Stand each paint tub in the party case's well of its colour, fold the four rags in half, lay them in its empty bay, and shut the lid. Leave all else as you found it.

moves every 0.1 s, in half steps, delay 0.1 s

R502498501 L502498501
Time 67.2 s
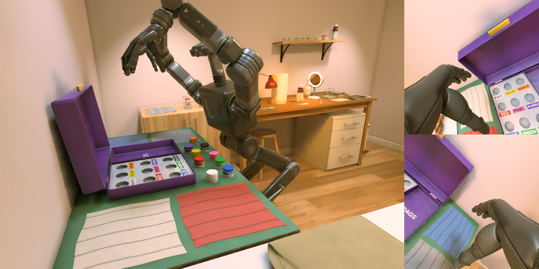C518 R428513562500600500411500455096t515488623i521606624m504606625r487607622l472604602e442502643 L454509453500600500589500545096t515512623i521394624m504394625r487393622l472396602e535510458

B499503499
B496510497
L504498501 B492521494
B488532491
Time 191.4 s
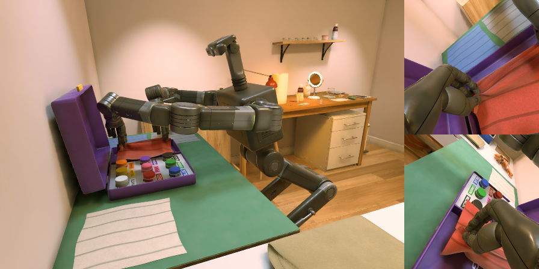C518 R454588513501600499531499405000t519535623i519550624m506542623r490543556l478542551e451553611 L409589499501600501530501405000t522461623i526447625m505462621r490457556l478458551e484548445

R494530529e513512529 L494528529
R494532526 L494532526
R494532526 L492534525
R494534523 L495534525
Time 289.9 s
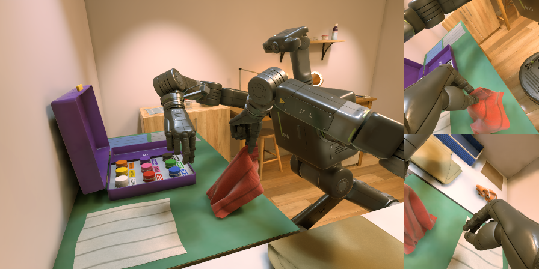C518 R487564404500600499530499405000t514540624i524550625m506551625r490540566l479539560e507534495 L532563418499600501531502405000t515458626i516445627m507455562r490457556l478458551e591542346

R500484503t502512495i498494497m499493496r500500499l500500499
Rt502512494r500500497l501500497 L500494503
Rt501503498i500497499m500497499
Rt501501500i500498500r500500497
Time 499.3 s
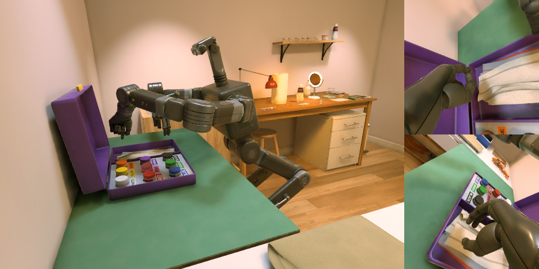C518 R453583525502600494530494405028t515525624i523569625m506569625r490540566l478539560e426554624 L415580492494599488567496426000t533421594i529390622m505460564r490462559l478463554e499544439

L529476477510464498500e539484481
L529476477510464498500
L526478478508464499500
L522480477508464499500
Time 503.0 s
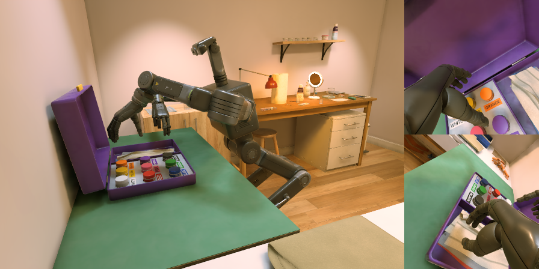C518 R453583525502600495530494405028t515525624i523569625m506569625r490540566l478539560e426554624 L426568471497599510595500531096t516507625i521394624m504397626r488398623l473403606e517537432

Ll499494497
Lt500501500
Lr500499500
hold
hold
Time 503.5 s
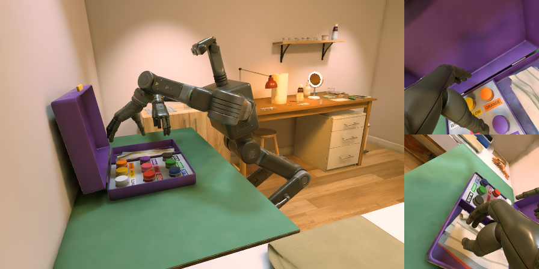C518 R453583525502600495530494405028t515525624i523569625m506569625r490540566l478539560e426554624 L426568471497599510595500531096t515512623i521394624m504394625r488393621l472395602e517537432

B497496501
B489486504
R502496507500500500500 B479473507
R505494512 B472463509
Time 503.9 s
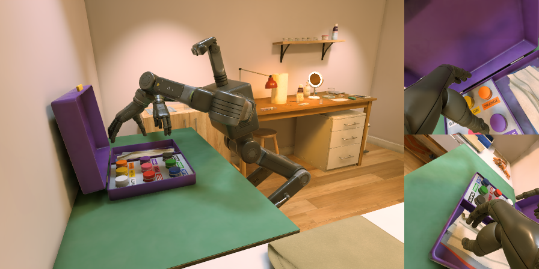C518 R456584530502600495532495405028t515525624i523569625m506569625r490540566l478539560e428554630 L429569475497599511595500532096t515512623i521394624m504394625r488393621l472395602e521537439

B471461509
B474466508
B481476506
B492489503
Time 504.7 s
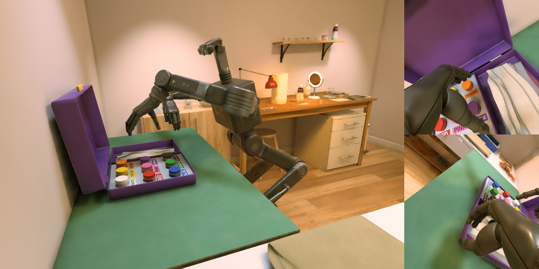C518 R463584546502600495534495406028t515525624i523569625m506569625r490540566l478539560e433554644 L437569490496599510594500534096t515512623i521394624m504394625r488393621l472395602e530537455

hold
hold
hold
hold
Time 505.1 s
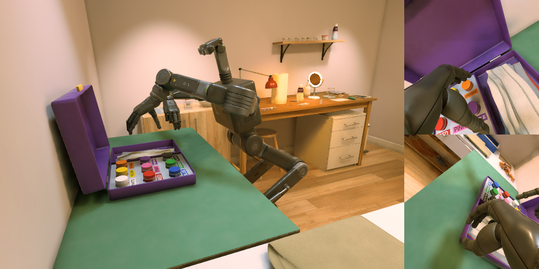C518 R463583546502600495534495406028t515525624i523569625m506569625r490540566l478539560e433554644 L438568491496599510594500534096t515512623i521394624m504394625r488393621l472395602e530537455

hold
hold
R503494503 L503494503
R503486503e504502498 L503484503e497502500
R503476503499500502500e508500496 L503472503499500502500e496500502
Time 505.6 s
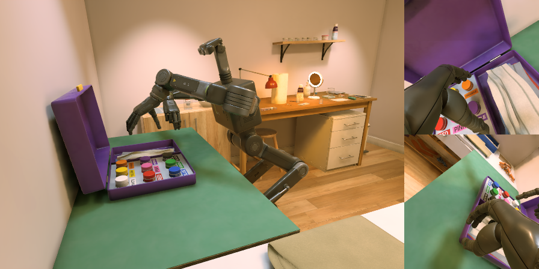C518 R463582546502600495534494406028t515525624i523569625m506569625r490540566l478539560e433554644 L438568491496599510594500534096t515512623i521394624m504394625r488393621l472395602e530537455

R502466504e513490497 L502462504e496490505
R503458503e515482497 L505458504e496482507
R502450501e518472497 L502448504e497474510
R502442501e519466495 L503442503e497468510
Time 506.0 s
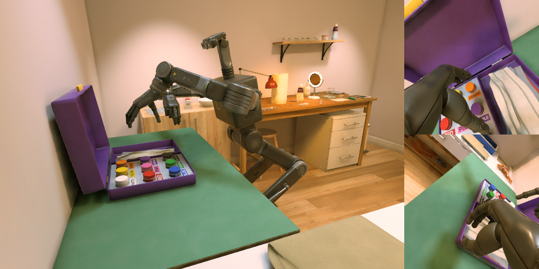C518 R464574546501600494534494406028t515525624i523569625m506569625r490540566l478539560e436550643 L438558491495599509594501534096t515512623i521394624m504394625r488393621l472395602e530533457

R500448503e518464497 L500446503e498466512
R500454503e517464501 L500452503e500466510
R500456503e517464501 L500456503e502466510
R500454503e516462500 L500456503e502464510
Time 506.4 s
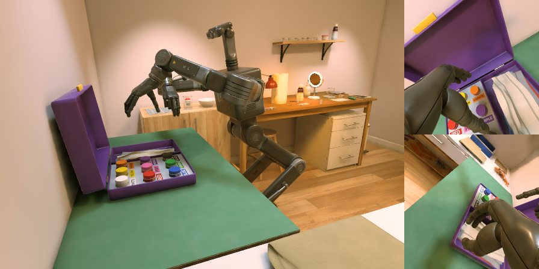C518 R464564547501600495534494406028t515525624i523569625m506569625r490540566l478539560e440542643 L438548491496599510594501534096t515512623i521394624m504394625r488393621l472395602e530526459

R503456503e516464500 L500456503e502466510
R503458503e516464500 L502456501e502466510
R502454501e516462500 L500454503e502462510
R500454503e514460499 L500454503e501460508
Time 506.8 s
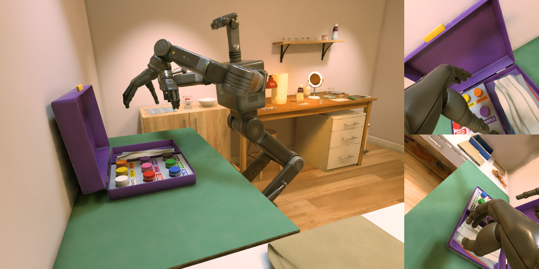C518 R464555546501600494534494406028t515525624i523569625m506569625r490540566l478539560e443534643 L438539491496599510594501534096t515512623i521394624m504394625r488393621l472395602e530518461

R500456503e511464499 L500456503e501464508
R500460503e511466499 L502458501e499470507
R499460502e511466499 L500460503e499468507
R500456503e511464499 L500458503e499466507
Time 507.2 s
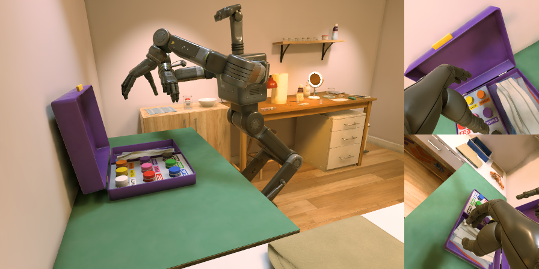C518 R463546546501600495534494406028t515525624i523569625m506569625r490540566l478539560e445527643 L438531491496599510594501534096t515512623i521394624m504394625r488393621l472395602e530511462

R500456503e511464496 L500456503e499466507
R500456503e511464496 L500456503e499466507
R502454501e509462495 L500454503e499464507
R502456501e508462496 L500454503e498466506
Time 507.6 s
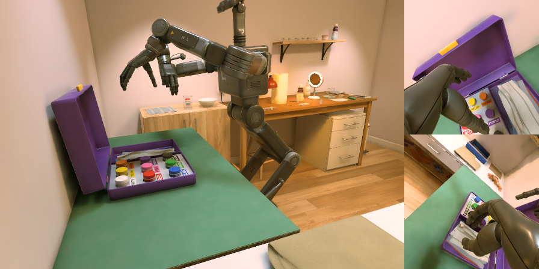C518 R463537546501600495534494406028t515525624i523569625m506569625r490540566l478539560e447519642 L438522491496599510594501534096t515512623i521394624m504394625r488393621l472395602e530504464

R500460503e507468498 L500462503e498470506
R500462503e507470498 L500462503e495472506
R500460503e507470495 L502460501e495474506
R500460503e507470495 L502458501e495474506
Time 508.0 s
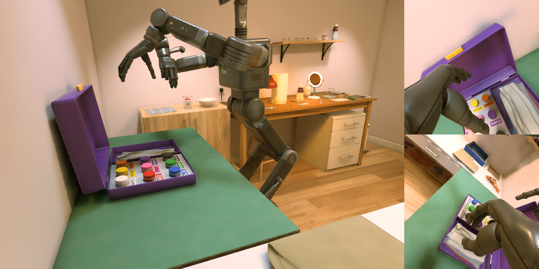C518 R463530546501600494534494406028t515525624i523569625m506569625r490540566l478539560e448514642 L438515491496599510594501534096t515512623i521394624m504394625r488393621l472395602e530499465

R502460504e507472495 L502462501e495474506
R503466503500500500500e507474495 L502466504500500500500e495476506
R503476503e507484495 L502476504e493486505
R500486503e504496495 L502486504e492500506
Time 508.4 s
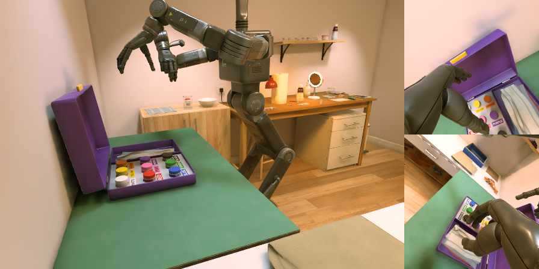C518 R463523546502600495534494406028t515525624i523569625m506569625r490540566l478539560e450507641 L438508491496599510594501534096t515512623i521394624m504394625r488393621l472395602e529493466

Re501504496 L500494503e494508508
hold
L502494504500500500500
R503496503500500500500
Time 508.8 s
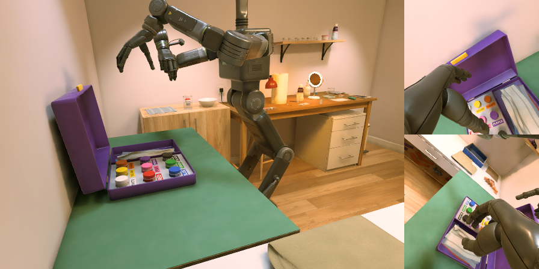C518 R463522546502600495534495406028t515525624i523569625m506569625r490540566l478539560e450508641 L438507491496599510594500534096t515512623i521394624m504394625r488393621l472395602e528494467

hold
B501500499
B505500489
B512501472
B517501459
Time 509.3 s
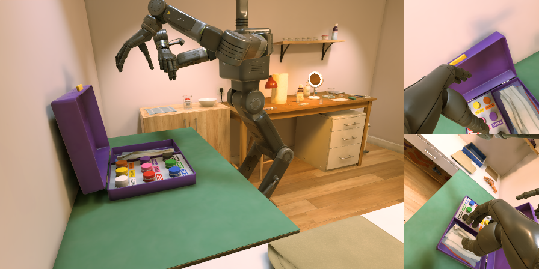C518 R461522549501600495530495405028t515525624i523569625m506569625r490540566l478539560e450508643 L433507494496599510595501531096t515512623i521394624m504394625r488393621l472395602e521494467

R493500502 B519501457
B515501467
L503496503 B507500484
hold
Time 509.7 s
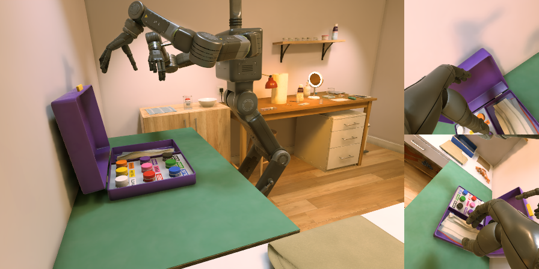C518 R448523555502600495521495402028t515525624i523569625m506569625r490540566l478539560e450508651 L416508504498599510598500521096t515512623i521394624m504394625r488393621l472395602e504494468

hold
hold
hold
hold
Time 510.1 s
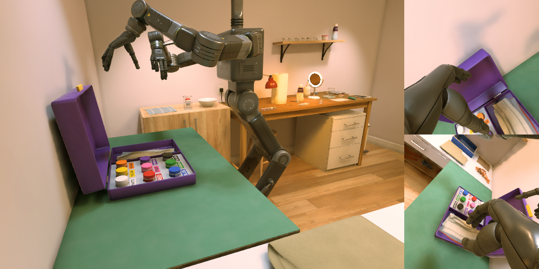C518 R451522556501600495521495402028t515525624i523569625m506569625r490540566l478539560e450508651 L419507504497599510598501522096t515512623i521394624m504394625r488393621l472395602e504494468

hold
hold
hold
hold
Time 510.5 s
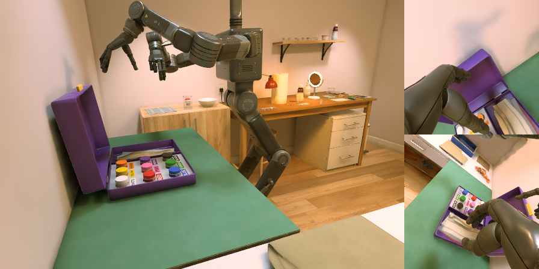C518 R450522556501600495521495402028t515525624i523569625m506569625r490540566l478539560e450508651 L418507504497599510598500522096t515512623i521394624m504394625r488393621l472395602e504494468

hold
L495498493t500490501i500505501m500505500r500506500l500504502
L491500485499500502500t500484501i500511501m500511500r500512500l500508504
L491498477500498503500t500484501i500512501m500512500r500512500l500508504
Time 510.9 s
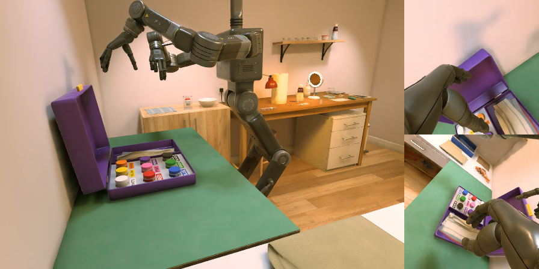C518 R450522556501600495521495402028t515525624i523569625m506569625r490540566l478539560e450508651 L417507502497599510598501522089t515504624i521400625m504399625r488399622l472399604e504494468

L490498474500498503500t500487500i500512500m500512500r500512500
L490498471t500487500i500511500m500512500r500512500l501505502
R503498503 L490498474499498502500t500486500i500511500m500512500r500512500l501509503
L490498474497498503500t500486500i500511500m500512500r500512500l501514503
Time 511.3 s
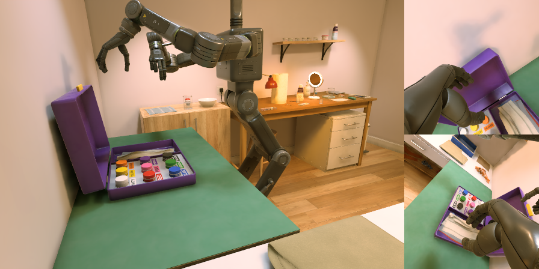C518 R451522555501600495521495402028t515525624i523569625m506569625r490540566l478539560e450508651 L415508496496599510597502523057t515487624i521415626m504414625r488414622l472407608e505495467

L488498474499498504500t500489500i500512500m500512500r500512500l500516502
L489498473t500491500i500512500m500512500r500512500l500513500
L489498473500498503500t500494500i500512500m500512500r500512500l500510500
L490496474497498503500t500494499i500504499m500502499r500506500l500507500
